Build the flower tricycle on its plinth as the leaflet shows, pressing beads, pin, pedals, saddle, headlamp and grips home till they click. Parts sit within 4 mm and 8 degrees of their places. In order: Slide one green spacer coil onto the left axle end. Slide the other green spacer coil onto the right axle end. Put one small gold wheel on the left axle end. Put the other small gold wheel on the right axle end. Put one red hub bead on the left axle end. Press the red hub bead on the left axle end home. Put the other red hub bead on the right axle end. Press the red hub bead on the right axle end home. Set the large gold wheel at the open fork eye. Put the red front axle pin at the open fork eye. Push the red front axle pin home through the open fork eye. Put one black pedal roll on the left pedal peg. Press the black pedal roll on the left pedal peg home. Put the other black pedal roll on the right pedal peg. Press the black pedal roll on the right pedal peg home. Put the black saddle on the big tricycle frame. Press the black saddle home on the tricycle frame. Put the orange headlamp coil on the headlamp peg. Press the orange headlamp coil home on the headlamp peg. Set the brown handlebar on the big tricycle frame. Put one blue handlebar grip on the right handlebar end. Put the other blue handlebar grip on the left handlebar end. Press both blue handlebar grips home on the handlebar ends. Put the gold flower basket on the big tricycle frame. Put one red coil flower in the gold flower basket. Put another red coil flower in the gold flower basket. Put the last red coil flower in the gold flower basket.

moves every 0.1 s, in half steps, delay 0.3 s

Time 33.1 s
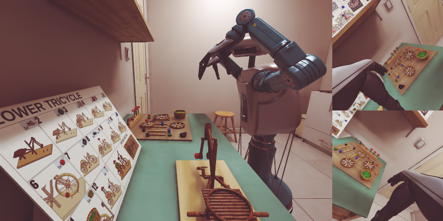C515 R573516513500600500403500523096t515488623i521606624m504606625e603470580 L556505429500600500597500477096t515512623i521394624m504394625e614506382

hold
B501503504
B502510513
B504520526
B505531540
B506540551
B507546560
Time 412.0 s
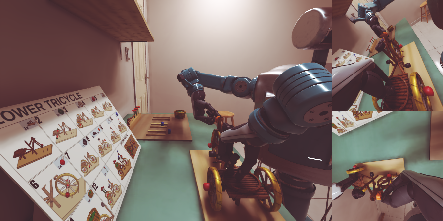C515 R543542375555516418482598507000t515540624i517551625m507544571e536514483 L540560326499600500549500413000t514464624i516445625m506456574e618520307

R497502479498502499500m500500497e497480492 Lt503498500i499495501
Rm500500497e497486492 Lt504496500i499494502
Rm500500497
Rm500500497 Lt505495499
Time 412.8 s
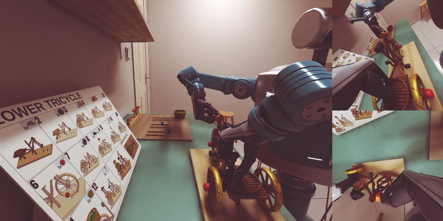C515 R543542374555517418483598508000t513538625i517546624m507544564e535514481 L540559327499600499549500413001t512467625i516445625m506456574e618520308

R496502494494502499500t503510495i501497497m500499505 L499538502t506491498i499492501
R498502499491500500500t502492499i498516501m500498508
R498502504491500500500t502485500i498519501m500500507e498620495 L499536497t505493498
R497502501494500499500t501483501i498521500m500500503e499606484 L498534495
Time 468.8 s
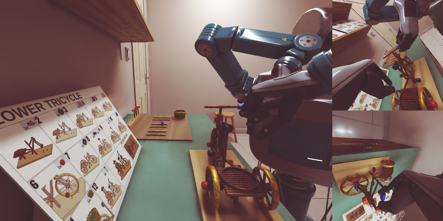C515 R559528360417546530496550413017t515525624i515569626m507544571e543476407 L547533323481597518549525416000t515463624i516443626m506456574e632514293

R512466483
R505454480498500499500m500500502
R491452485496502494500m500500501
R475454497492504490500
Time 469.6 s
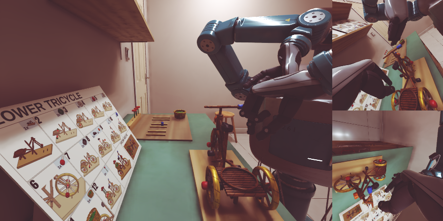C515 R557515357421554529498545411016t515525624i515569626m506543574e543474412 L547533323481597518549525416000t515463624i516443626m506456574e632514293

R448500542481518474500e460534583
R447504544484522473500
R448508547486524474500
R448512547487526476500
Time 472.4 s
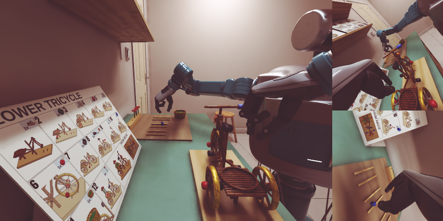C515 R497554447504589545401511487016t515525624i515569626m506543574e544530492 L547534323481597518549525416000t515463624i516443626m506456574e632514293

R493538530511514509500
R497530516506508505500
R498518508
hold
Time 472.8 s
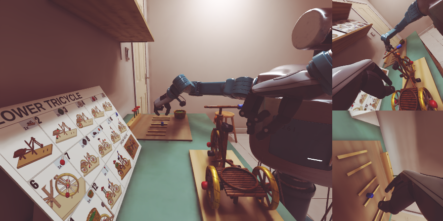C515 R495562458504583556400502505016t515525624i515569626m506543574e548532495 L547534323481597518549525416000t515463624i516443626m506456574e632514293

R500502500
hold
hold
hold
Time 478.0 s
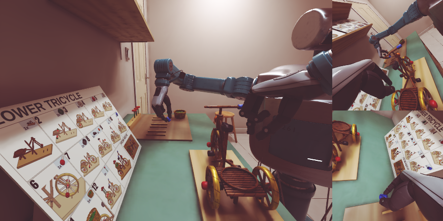C515 R502552409537592514438536430003t516533624i516558625m506544565e533521480 L547533323481597517549525416000t515463624i516443626m506456574e632514293

R518476447473478481500t501506498m500501500e485486475
R517476448473480483500t501507498i501492498e485490475
R517476448473480483500t500506499i501494498m500501499e486492474
R515474452473480483500e487494476
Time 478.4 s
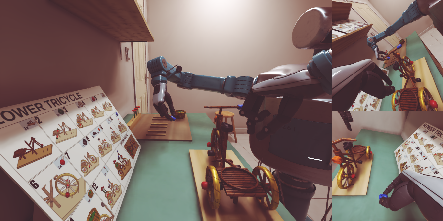C515 R506547396548587505455529416003t516533624i516558626m506544565e530518474 L547533323481597517549525416000t515463624i516443626m506456574e632513293

R515472452471482482500t500505499m500499500e487494474
R514472454471484482500m500500501
R514472456470482484500
R513472457470482484500
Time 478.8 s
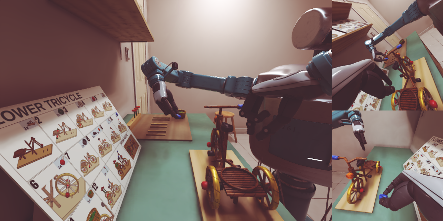C515 R510541385559581496472516405003t516533624i516557626m506545564e527516468 L547534323481597518549525416000t515463624i516443626m506456574e632514293

R511472457470484484500
R511470457469484486500
R509472460467484485500
R510474463470486484500
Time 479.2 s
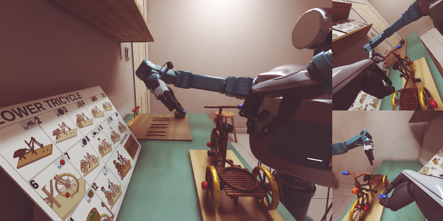C515 R513535375569571488485497401003t516533624i516557626m506545565e524515462 L547533323481597517549525416000t515463624i516443626m506456574e632514293

R512478464472488485500t501507498i501494498e490526469
R520488470476490489500t500506498i500495498m500500499e491530476
R525498479482492492500t501506498e496530489
R525504489e499522502
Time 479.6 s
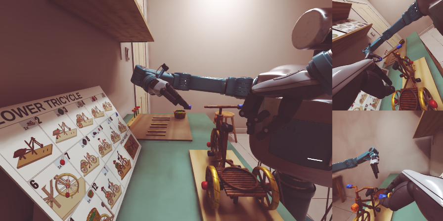C515 R516528365579559480495474404003t516533624i516557626m506545565e521519453 L547533323481597517549525416000t515463624i516443626m506456574e632514293

R521508497496498498500m500500501
R512506499t500505499
hold
hold
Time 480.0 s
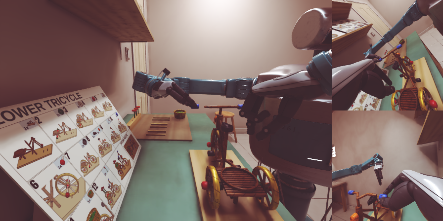C515 R520528362581554479498466406003t516533624i516558625m506545564e520523452 L547534323481597518549525416000t515463624i516443626m506456574e632514293

hold
hold
hold
hold
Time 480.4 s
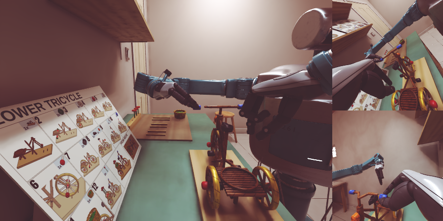C515 R521529362581554479498466406003t516533624i516558625m506545565e520524452 L547533323481597518549525416000t515463624i516443626m506456574e632514293

R503500499500498500500
R503498497499496497500
R504498495499496497500e497510488
R507498494501496498500e497514488
R507498494501496498500
R509500495501496498500
R508498497
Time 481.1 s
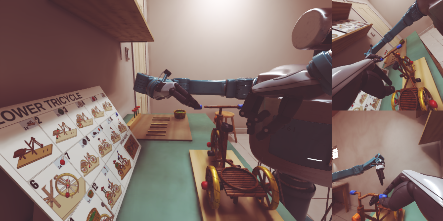C515 R522528362582553480500466406003t516533624i516558625m506545565e520524451 L547533323481597518549525416000t515463624i516443626m506456574e632514293

R509500500e501510503
R506500501e501514503
Re501510503
R502500501
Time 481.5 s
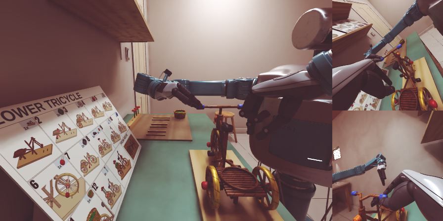C515 R524528361583552483502466406003t516533624i516558625m506545565e520526450 L547533323481597518549525416000t515463624i516443626m506456574e632514293

hold
hold
hold
R506500501
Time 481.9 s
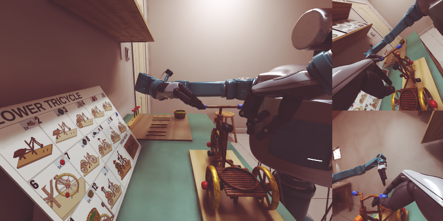C515 R525528361583552483502466406003t516533624i516558625m506545565e520528450 L547534323481597518549525416000t515463624i516443626m506456574e632514293

R511500501
R512500499e500512500
R509500500e502514501
hold
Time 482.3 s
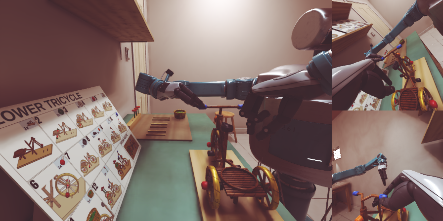C515 R526528361583552483502466406003t516533624i516558625m506545565e520528451 L547533323481597518549525416000t515463624i516443626m506456574e632514293

hold
hold
hold
hold
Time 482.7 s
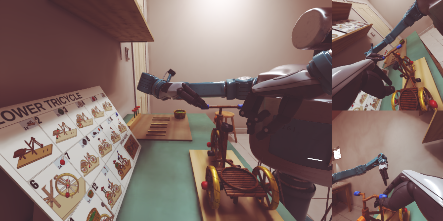C515 R527528361583552483502466406003t516533624i516558625m506545565e520529451 L547533323481597518549525416000t515463624i516443626m506456574e632514293

hold
Ri501495499
Rt500503499i500498499
Rt500499500i500500499
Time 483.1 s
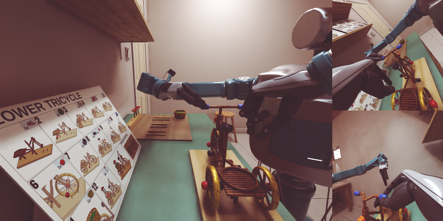C515 R527528361583552483502466406003t516533624i516558625m506545565e520529451 L547533323481597518549525416000t515463624i516443626m506456574e632514293

Ri500501500
Rt500498500i500502500
Rt500498500i500502500
Rt500496500i499503500
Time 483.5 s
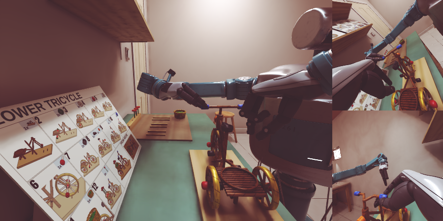C515 R527528361583552483502466406005t516532624i516559625m506545565e520529451 L547533323481597518549525416000t515463624i516443626m506456574e632514293

Rt500495500i499507500m500500502
hold
Ri500505500m500498505
Rm500499504
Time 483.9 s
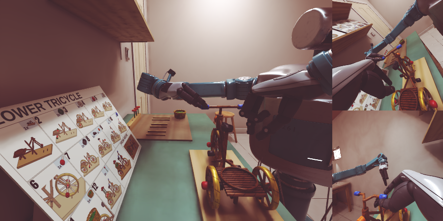C515 R527528361583552483502466406009t516529624i516561625m506545565e520529451 L547533323481597518549525416000t515463624i516443626m506456574e632514293

R498498499m500501504 L501498503500502500500
R493498501m500500502 L504496511497506501500
R481494502m500500502e497508488 L508492521495512502500
R468490503m500500502e496512476 L513488534492520503500
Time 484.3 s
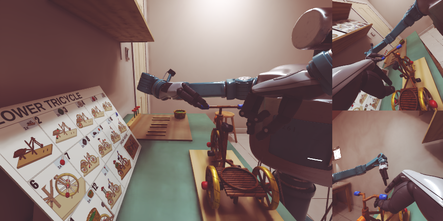C515 R527528361583552483502466406014t516526624i515567625m507544571e520529451 L547533324481597518549525416000t515463624i516443626m506456574e632514293

R457488502m500500502e496510470 L519482546491526505500
R452484504501500503500e495502463 L521478556489530506500
R458484505503500508500e496496465 L522478558487532505500
R471486502505502513500e496488474 L522478558488534503500
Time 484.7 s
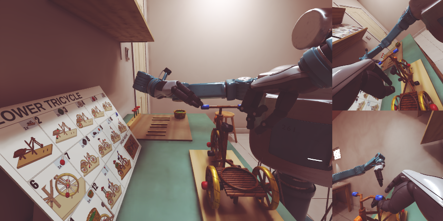C515 R521526361583552483502466406015t516526624i515568625m507544573e519531446 L550531330481597515537521409000t515463624i516443626m506456574e631512295

R489486499511504520500 L524478559489534504500
R508488497514504526500 L524478559489534506500
R517488497515506531500 L524478559487534505500
R521488497514506533500 L522478558487532505500e481474531
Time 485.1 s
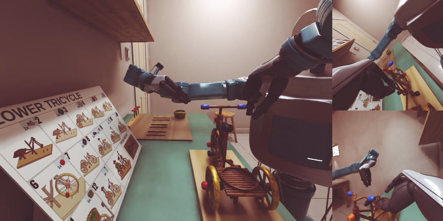C515 R514523362578560484503470405015t516526624i515567625m507544574e519529441 L554526342481598511513514402000t515463624i516443626m506456574e627508299

R523490497514506533500 L521478556489530506500e487468529
R522490495515506533500 L520482549491528505500e489466528
R522490495515504533500 L516486536492522503500e496470523
R524488496514504533500 L511490525495514502500e500478515
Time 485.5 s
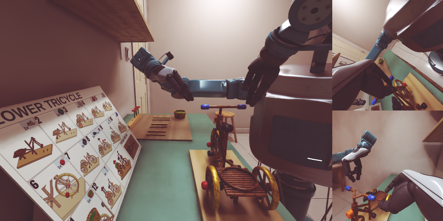C515 R517522362564576488505480402015t516526624i515567625m507544574e519524443 L558522353479597507492505400000t515463624i516443626m506456574e624504304

R523490497514506533500 L505494513497508501500e499484511
R522492495516506532500
R522492495515504531500
R521494497512504527500
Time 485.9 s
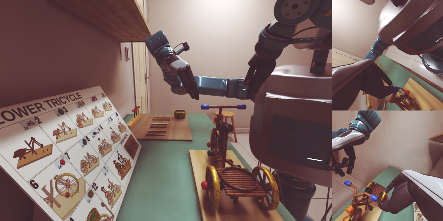C515 R522520361541591496504494400015t516526624i515567625m507544574e519517443 L561519360477597505477500403000t515463624i516443626m506456574e623497309

R514494498511504520500
R510496498507502514500
R505498498503500508500
hold
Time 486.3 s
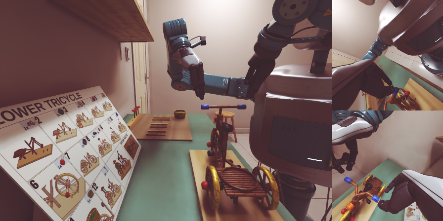C515 R525519360522597504501504400015t516526624i515567625m507544574e519512440 L561519360477597505477500403000t515463624i516443626m506456574e623497309

hold
hold
Lt499506502i500491502m500500505
Lt499521503i500475502m499498521
Lt500538501i502462500m498468545
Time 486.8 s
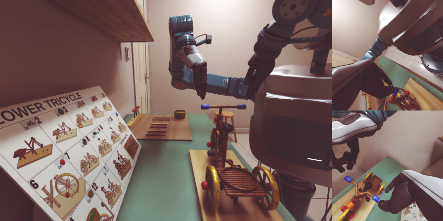C515 R525519360519598505501505400015t516526624i515567625m507544574e520511440 L561519360477597505477500403000t515463624i516443626m506456574e623497309

Lt501541497i504461496m498442544
Lt501530496i504474496m499441527
Li504487497m500470506
Lm500486499
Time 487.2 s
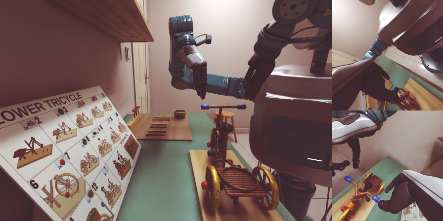C515 R526519360519598505501505400015t516526624i515567625m507544574e520511440 L561519360477597505477500403046t515489627i517414628m505444610e623497309

Lm500495500
Lt500501500
Rt499500500i500501500m500500501
Rt499493501i500509502m499501506
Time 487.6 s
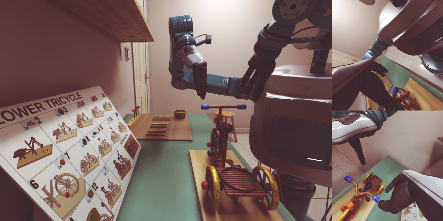C515 R525519360519598505501505400015t516526624i515567625m507544574e520511440 L561519360477597505477500403096t515512623i521395624m504397625e623497309

Rt499480502i500522502m498510530
Rt500470500i503530500m497537547
Rt501469498i503527497m497559542
Ri505518497m499546523
Rt500489498m501531504
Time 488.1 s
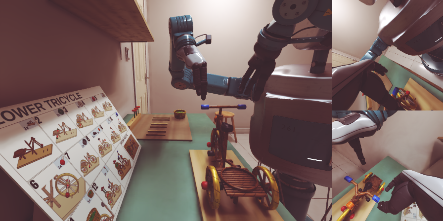C515 R525519360519598505501505400036t515514626i515583628m505546593e520511440 L561519360477597505477500403096t515512623i521394624m504394625e623497309

hold
hold
hold
hold
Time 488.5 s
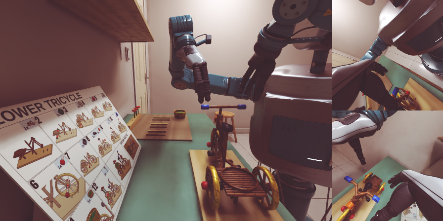C515 R525519360519598505501505400096t515489623i520605624m504599626e520511440 L561519360477597505477500403096t515512623i521394624m504394625e623497309

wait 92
R500502500t500505501i500499500m500499500 L500502500t500497501i500503501m500501500
R502506501t500511501i500493501m500493500 L500506500t500492502i500511502m500507500e503492499
R502508501t500516501i500489500m500488500 L497508501t500487501i500516501m500512500e504488500
R502510501498500499500t500513500m500488500 L497508501498500499500t500488501m500512500e501492503
R502512501t500512500i501496498m500488500 L497510501t499490500i500510500m500512500e500494504
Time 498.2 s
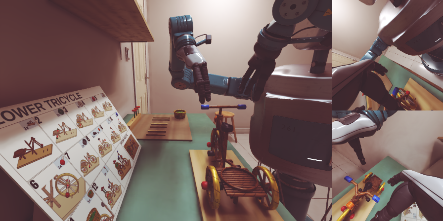C515 R526519360519598505501505400096t515489623i521603625m504606625e519512440 L561519360477597505477500403096t515512623i521395624m504394625e623497309

R502512501498500499500t500513500i501494499m500488500 L497512501498500499500t499490500i500511500m500512500e501494503
R502512501t500514500i500489500m500488500 L497510501t500490500i500512500m500512500e498494504
R502512501t500513500i500487500m500488500 L497510501498500499500t500491500i500511500m500512500e501496503
R504510502498500499500t500510500i500488500m500488500 L497510501t500491500i500512500m500512500e499498502
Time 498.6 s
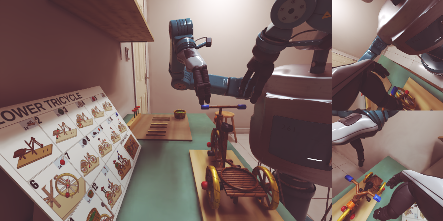C515 R526521360519598505501504400071t515506624i521592625m504592625e519513441 L561521360478597504477499403073t515498625i521411625m504408625e624495310

R504510502t500509500i500488500m500488500 L497510501t500491500i500511500m500512500e499498502
R502512501t500503500i500488500m500489500 L497512501498500499500t500491500i500506500m500511500e495504502
R502512501498500499500t500502500i500495500m500495500 L497512501t500490500i500504500m500506500e497504501
R502512501t500502500i500495500m500497500 L497510501t500497499i500504499m500502499
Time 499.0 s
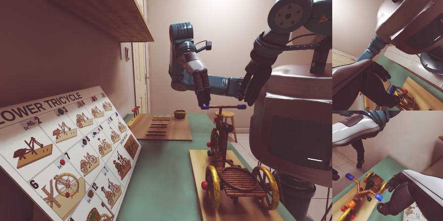C515 R527523361520598504501504400042t515521624i521578625m504577625e519514443 L560523360478598503477498403047t515487625i521426626m504423626e624495310

R502512501t500507498i500496499m500498499 L497508501498500499500t501486496i499511497m500506498
R502510501t500501500i500498500m500499500 L497508501t500496500i500501500m500501500
R502506501t500505499i500497499m500498499 L498506499t501490498i500504499m500503499
Rt501510498i500493499m500496499 L500504500t500504502i500494502m500498501
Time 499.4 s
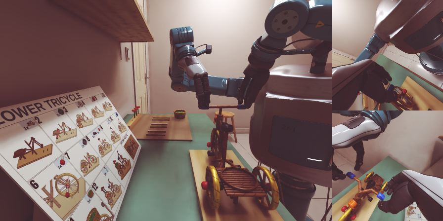C515 R527526361520598502501502400028t515525624i521569625m504568625e519516444 L560526361479598502477497403028t515476625i521434625m504433625e623495310

Rt500501500i500499500m500499500 Lt500503501i500496501
R498500499498500499500t500496501i500503501m500501501
hold
hold
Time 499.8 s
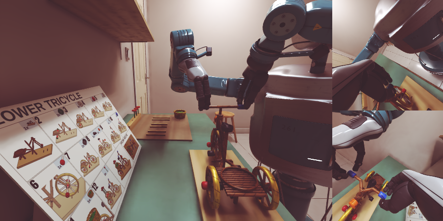C515 R527527361520598503501502400018t515531623i521564624m505565625e519516445 L559527361479598502477497403017t516468623i521438624m504435624e623496311

hold
Lt500495500i501509500m500505500
hold
Li500510499
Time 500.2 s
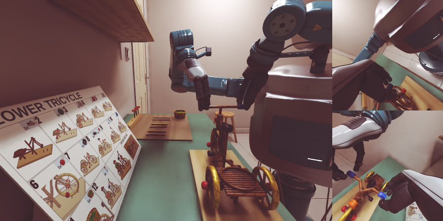C515 R527527361520598502501502400023t515528624i521566625m504566625e519517445 L559527361479598502477497403024t515473625i521434626m504434625e623496311

Li499508498m500502500
hold
hold
hold
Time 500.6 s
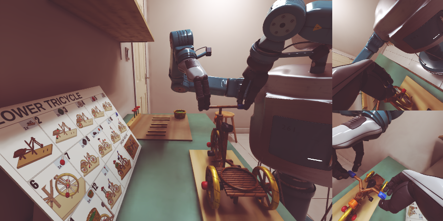C515 R527527361520598502501502400023t515528624i521566625m504566625e519517445 L559527361479598502477497403012t515468625i522443625m504438625e623496310

Li500501500
hold
hold
Rt500505500i500494500m500488499
hold
